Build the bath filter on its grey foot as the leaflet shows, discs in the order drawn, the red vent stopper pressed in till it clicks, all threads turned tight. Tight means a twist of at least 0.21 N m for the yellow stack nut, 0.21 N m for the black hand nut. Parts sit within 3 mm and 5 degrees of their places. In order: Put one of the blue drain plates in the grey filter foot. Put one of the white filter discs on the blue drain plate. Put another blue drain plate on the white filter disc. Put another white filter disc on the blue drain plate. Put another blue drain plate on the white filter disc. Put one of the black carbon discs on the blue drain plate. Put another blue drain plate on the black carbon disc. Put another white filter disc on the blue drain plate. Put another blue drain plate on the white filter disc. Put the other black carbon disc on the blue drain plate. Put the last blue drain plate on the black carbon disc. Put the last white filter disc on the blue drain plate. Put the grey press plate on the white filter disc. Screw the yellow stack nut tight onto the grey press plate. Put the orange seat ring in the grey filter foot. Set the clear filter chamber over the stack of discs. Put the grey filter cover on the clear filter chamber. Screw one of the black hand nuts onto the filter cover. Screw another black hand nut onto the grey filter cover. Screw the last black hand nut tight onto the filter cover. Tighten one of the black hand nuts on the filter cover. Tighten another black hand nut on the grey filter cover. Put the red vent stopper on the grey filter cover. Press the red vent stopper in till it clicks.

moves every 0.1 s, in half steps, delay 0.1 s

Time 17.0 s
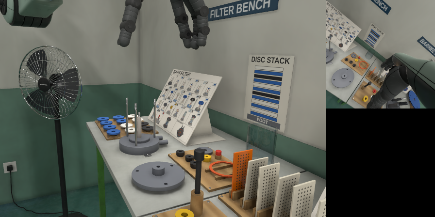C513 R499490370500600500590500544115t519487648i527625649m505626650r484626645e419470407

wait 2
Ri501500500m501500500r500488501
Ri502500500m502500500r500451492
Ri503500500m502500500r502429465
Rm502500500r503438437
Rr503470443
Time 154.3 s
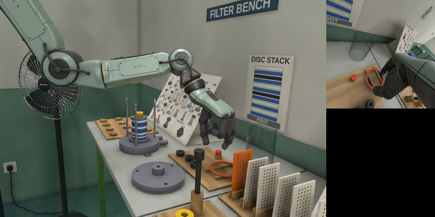C513 R545564423498600500585502447022t519528649i520586650m508552589r486549579e433506432

R523514482
hold
hold
hold
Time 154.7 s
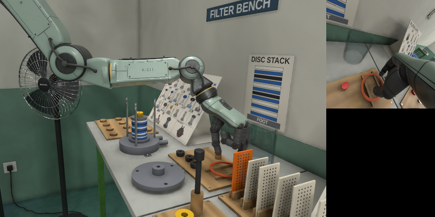C513 R549567419499600500586501449022t519528649i520586650m508552589r486549579e435505430

hold
hold
Rt500498500i500501501m500501502
R500500500t500490501i500510502m500502513r500499506
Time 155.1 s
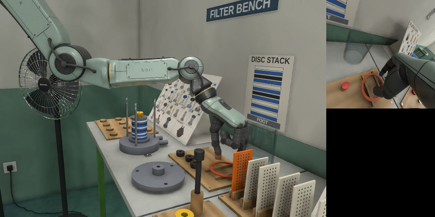C513 R549567419500600500586500449022t519528649i520586650m508552589r486549579e435505430

Rt500476501i502524502m498512537r499500528
Rt501470500i506534499m497545555r498531559
Rt501470498i506525499m497569546r498563560
Rt501480497i505516497m499561523r498575536
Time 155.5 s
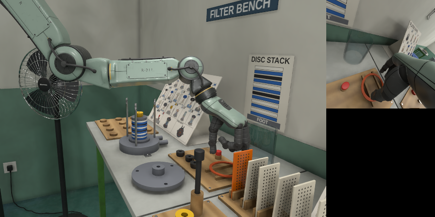C513 R549567419500600500586500449074t519502650i524615651m505576638r485559625e435505430

Rm501530503
Rt500496499i501504499m501511499r500522498
Rr500508498
Rr500503499
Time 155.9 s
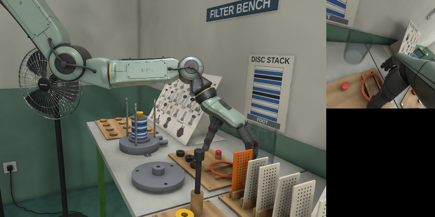C513 R549567419500600500586500449115t520487647i527624649m505623649r484624646e435505430

Rt500501500i500498500m500498500r500500499
R500512500t500504501i500494501m500494500r500495500
R500530500t500505501i500494501r500494500
R500538500t500506502i500498501m500499501
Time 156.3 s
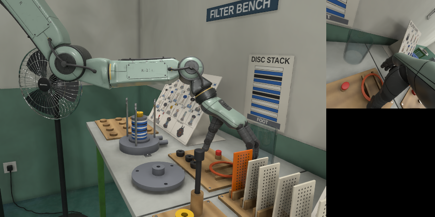C513 R549569419499600500586500449113t520489648i527621650m505621649r484623645e435505430

R500536500t500509502i500497501m500499501
R500532500t500501500i500501500m500499500
R500530500t500503500i500498500m500497500
R500520500t500504501i500497500m500497500
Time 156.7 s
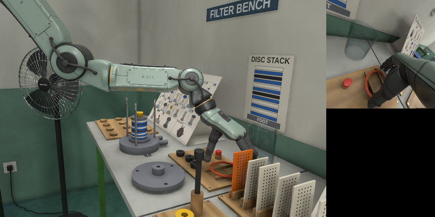C513 R549577419499600500586500449104t520496649i527619651m505619650r484620645e437504430

Rt500509502i500495501m500497500
Rt499497499i500501499m500501500
Rt499496498i500501499m500499500r500497500
Rt499498498i500498499m500496500r500493500
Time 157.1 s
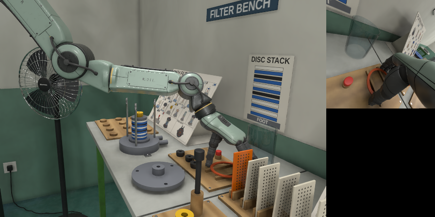C513 R549579419500600500586500449099t520499650i527616651m505617650r484620645e437504430

Rt500505499i500493500m500491500r500490500
Rt500509500i500491500m500490500r500494500
Rt500505500i500496500m500495500r500494500
Rt500503501i500501500m500501500r500496500
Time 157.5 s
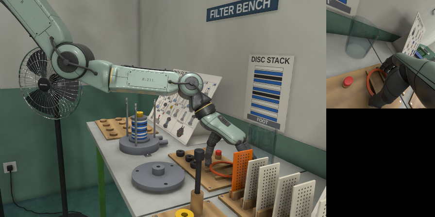C513 R549579419500600500586500449092t519499648i527610650m505611650r484611645e437504430

Rt500507501i500499501m500500499
Rt500511501i500496501m500498500
R498492501t500511501i500494501m500496500
R496464502502498499500
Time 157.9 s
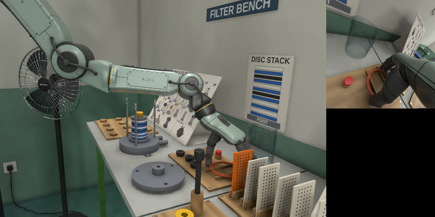C513 R549578419500600500586500449091t519501649i527612650m505612650r484607645e436504430

R490442506i500494500m500495500
R474434520500496500500
R457438531498492501500
R444442543500490500500
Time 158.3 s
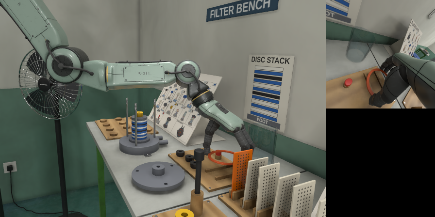C513 R545566422501600500588500452091t519501649i527611650m505612650r484607645e428509431

R435444551501488502500
R427448553501486502500
R426452555501486502500
R424456556500486504500
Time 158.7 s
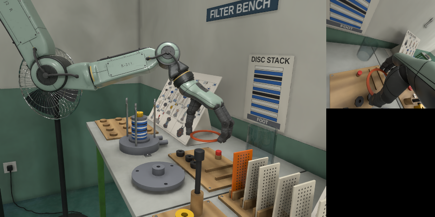C513 R530554433501600500592499460091t519501649i527611650m505612650r484607645e415515434

R425458558500486504500
R425460558501486502500
R424460556501486502500
R422458557502486504500
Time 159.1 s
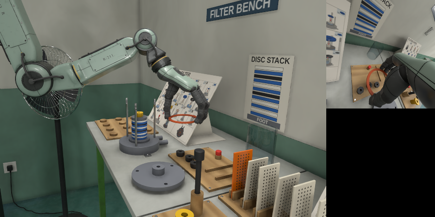C513 R514544446501600500595499470091t520501649i527611650m505612650r484607645e403519435

R423458559502486504500
R423462559501486502500
R423464559501486502500
R421470559502484504500
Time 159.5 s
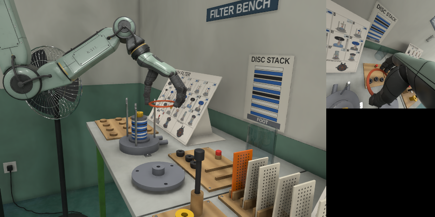C513 R497535459501600500598499480091t520501649i527611650m505612650r484607645e394521436

R421478559502484504500
R433498548501488502500
R454520535501492502500
R475520519
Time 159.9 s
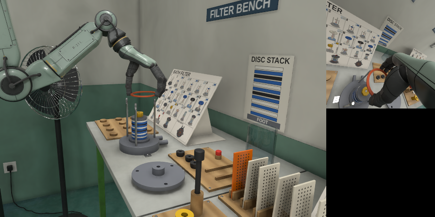C513 R481533470501600500599499490091t520501649i527611650m505612650r484607645e385522434

R492508508501498502500
hold
hold
R497522499498500505500
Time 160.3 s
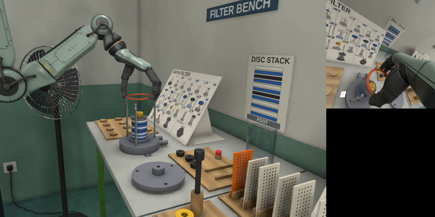C513 R480535472500600500600500491091t520501649i527611650m505612650r484607645e385522433

R497546499496500506500
R500564500
R500574500
R498578501
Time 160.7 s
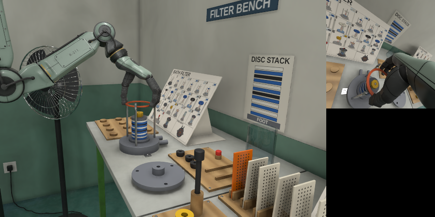C513 R479546472497600498600502491091t520501649i527611650m505612650r484607645e381522431

R498578501
R500576500
R500574500
R500558500
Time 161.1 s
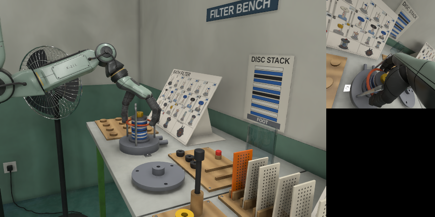C513 R479563472497600498600503491091t520501649i527611650m505612650r484607645e377522429

R500540500
R500528500
R498520501
R498510501
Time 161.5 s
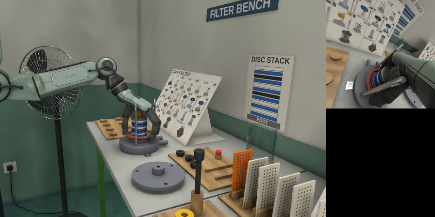C513 R479571472498600498600502491091t520501649i527611650m505612650r484607645e376522428

R500504500
hold
hold
Rt500507500i499496500m501497500
Rt500502500i500499500m500499500
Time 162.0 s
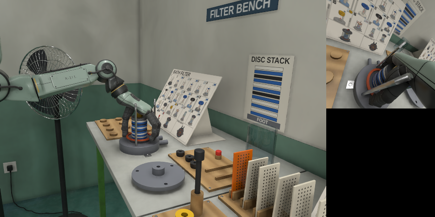C513 R479572472498600499600502491091t520501649i527611650m505612650r484607645e375522428

Rt500499500i500501500m500501500
Rr500501500
Ri500501500m500501500r500502500
Rt500499500i500501500m500501500
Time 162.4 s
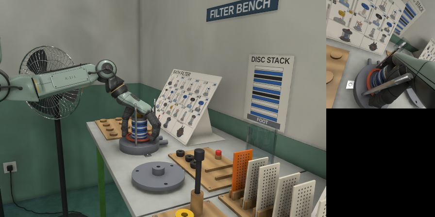C513 R479572472498600499600502491094t519499649i527613650m505613650r484608645e375522428

Rt500497500i500503500m500503500r500504500
Rt500496500i500504500m500504500
Rt500498500i500504500m500503500r500503500
Ri500503500
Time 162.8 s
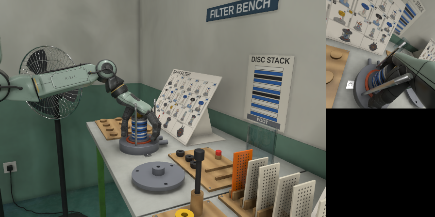C513 R479572472498600499600502491102t519496649i527618650m505617650r484612645e375522428

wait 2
R500470500t500501500i500499500
R500438500
R500414500i500498500
R500402500
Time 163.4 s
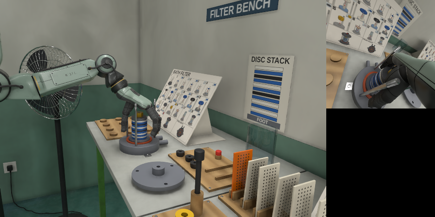C513 R479563472498600499600502491100t519497649i527617650m505617650r484612645e377522429

R502398499
R508402499r500501500
R535418490t500499500i500501500r500505500
R568438480499500498500
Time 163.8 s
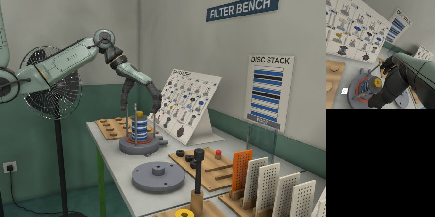C513 R481542471499600499600501491100t519497649i527616650m505617650r484612645e385522434

R589466475498500496500r500504500
R595486473498500496500t500499500
R597498472500500494500
R598504470501500493500
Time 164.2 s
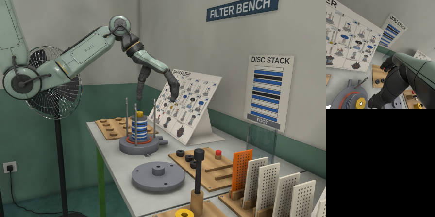C513 R500535466500600498600499491102t519496649i527617650m505617650r484617645e401519438

R596510470501500493500
R597512472499502492500
R597514472499502492500
R597514472501500491500
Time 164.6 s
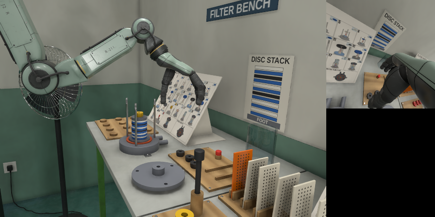C513 R522538459504600498599496491102t519495649i527617650m505617650r484617645e414515439

R597514472501500491500
R597512472499500492500
R597512472499500492500
R597514472501500491500
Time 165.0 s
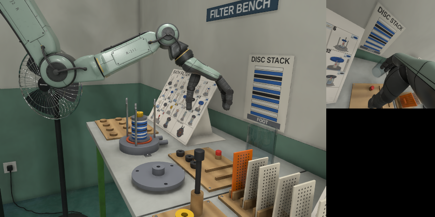C513 R544540452508600498599492491102t519495649i527617650m505617650r484617645e429509438

R595514473501500491500
R595514473501500491500
R589512474501502491500
R581512477
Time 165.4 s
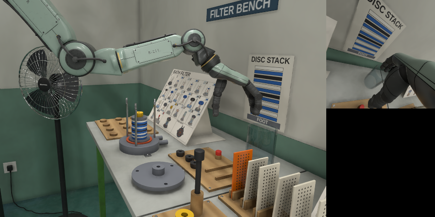C513 R565543446512599498599488491102t519495649i527617650m505617650r484617645e444498436

R574510480500500494500
R565508484501500493500
R541506489
R516502496500500496500
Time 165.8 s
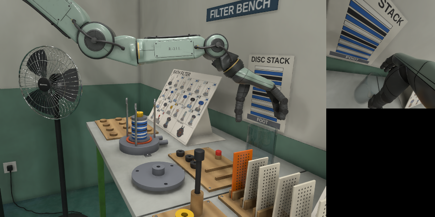C513 R581545441515599499598485491102t519495649i527617650m505617650r484617645e456486435

hold
hold
hold
hold
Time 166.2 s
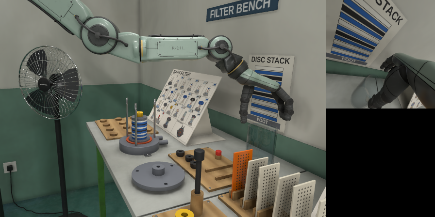C513 R581545441517599499598483491102t519495649i527617650m505617650r484617645e456487435

hold
R501502502
R501502502
hold
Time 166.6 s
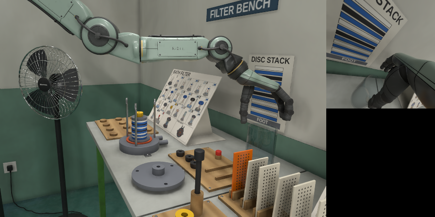C513 R582546441517599499598483491102t519495649i527617650m505617650r484617645e456486435

hold
R502516499
R500532500
R499538498499500498500
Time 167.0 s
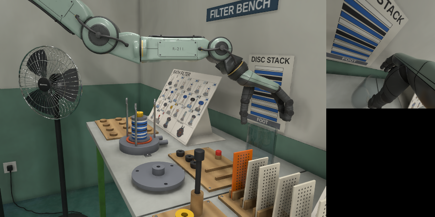C513 R582549441517599499598483491102t519495649i527617650m505617650r484617645e457486435

R500536500
R500534500
R500526500t500501500i500498500m500498500r500498500
R498516501t500505500i500494500m500495500r500494500
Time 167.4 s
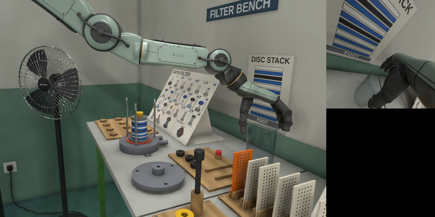C513 R582556441517598498598483491102t519495649i527617650m505617650r484617645e459483435

Rt500508500i500491500m500492500r500491500
R500502500t500510500i500490500m500490500r500489500
Rt500511500i500489500m500489500r500490500
R500502500t500498500i500499500m500499500r500495500
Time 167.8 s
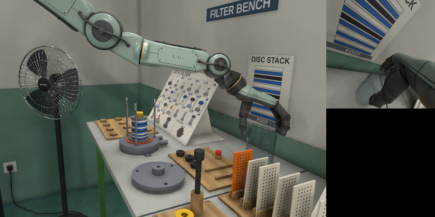C513 R582558441518598498598482491086t519503649i527608650m505608650r484607645e459483435

Rt500507501i500497501
Rt500515501i500493501m500498500
R499496498t501522500i500489500m500495499
R497472499
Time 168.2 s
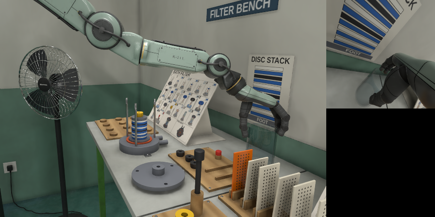C513 R581558441517598498598483491084t519504649i527607650m505608650r484603645e459483435

R496446502
R482442508i499488500m500494500
R465450510
R459456511499500503500
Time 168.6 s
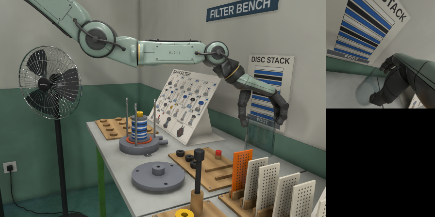C513 R577547442518598498598482491084t520505649i527607650m505609650r484603645e451492435

R453456513
R442458518
R432462520
R422458522
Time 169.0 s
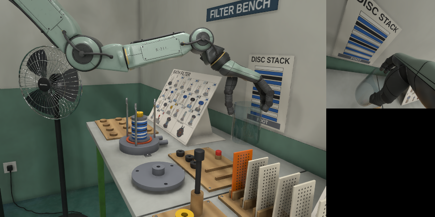C513 R565537446517598498598482491084t520505649i527607650m505608650r484603645e441501437

R414456523
R411458526500500504500
R411462526
R411462526
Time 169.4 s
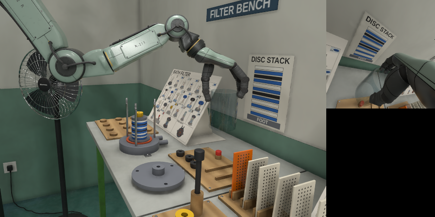C513 R546528452517599498598483491084t520505649i527607650m505608650r484603645e427509438

R411462525
R409462525500500504500
R409462527
R411462526t499518500m501494500
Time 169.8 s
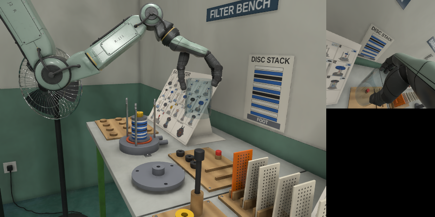C513 R526520458516599498598484490084t520505649i527607650m505608650r484603645e416515439

R411462526
R411462526500500504500
R409464527
R409466525
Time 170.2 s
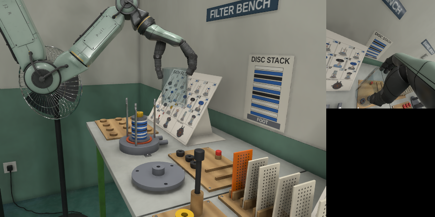C513 R506511464515599498598484490084t519505649i527607650m505609650r484603645e407517441

R407470526500498504500
R406476529
R411488526500500504500
R432508520
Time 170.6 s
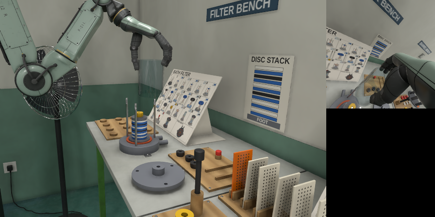C513 R485506470514599498599485491084t519505649i527607650m505609650r484603645e398519441

R458522513
R481518506t501518500
hold
R500500500
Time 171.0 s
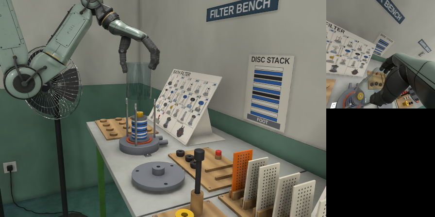C513 R479510471513599498599486491084t519505649i527607650m505609650r484603645e393521439

R500498500501500502500
hold
hold
R500500500
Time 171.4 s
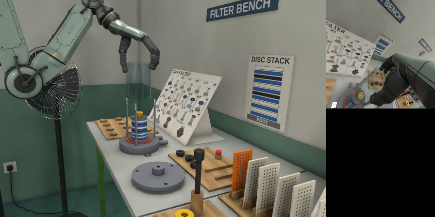C513 R479510471513599498599487491084t519505649i527607650m505609650r484603645e394520440

hold
R496510502
R493526503501500497500
R493548503
R496568502499500498500
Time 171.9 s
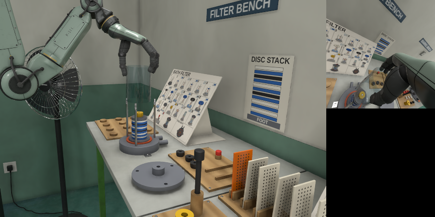C513 R479516472514599499599486491084t519505649i527607650m505609650r484603645e388521436

R500580500
R500586500
R500586500t502518500
R498582501
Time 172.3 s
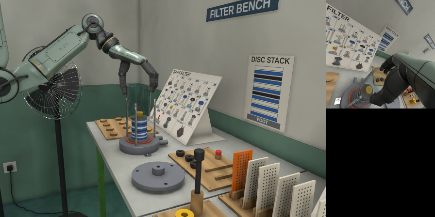C513 R479534472514599498599486491084t519505649i527607650m505609650r484603645e377522429

R497568499
R499548498
R500530500
R500520500
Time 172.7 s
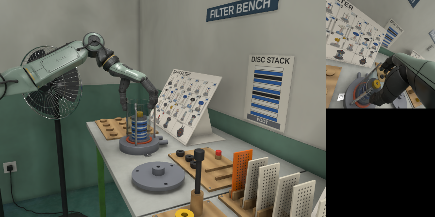C513 R478546472514599498599486491084t520505649i527607650m505608650r484603645e373522426

R500516500
R500516500t500517500
R500516500t500508500i500495500m500497500
Rt500499500i500501500m500501500
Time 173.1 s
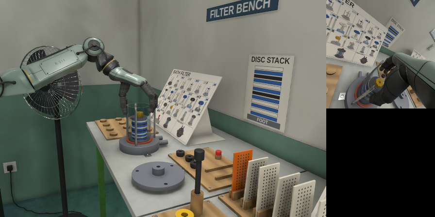C513 R479549472515599498598485491084t520505649i527607650m505608650r484603645e372522425

R499504498r500501500
Rt501499500i500501500m500501500
R498500501i500501500m500501500r500502500
R500498500t500498500i500501500m500502500r500503500
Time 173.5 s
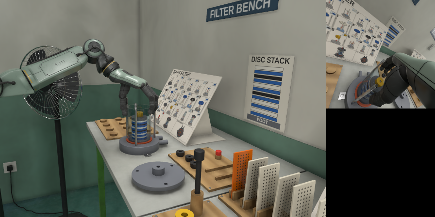C513 R479550472514599498599486491088t520503649i527610650m505610650r484604645e372522425

R500486500t500495500i500506500m500505500r500506500
R500470500t500492500i500509500m500508500r500512500
R500458500t500494500i500507500m500506500r500512500
R500454500r500508500
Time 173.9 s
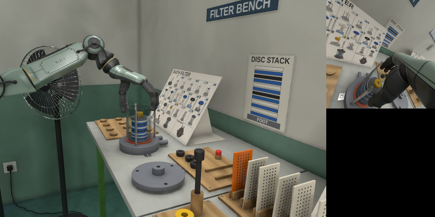C513 R478544472514599498599486491103t520496649i527618650m505618650r484615645e373522426

R500468500
R500488500
Rt500499500
hold
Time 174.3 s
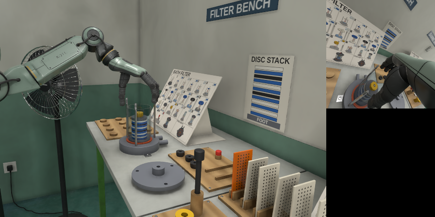C513 R478540472514599498599486491105t520494649i527618650m505618650r484618645e375522427

hold
hold
R500498500
hold
R500498500
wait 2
R501498497i500498500
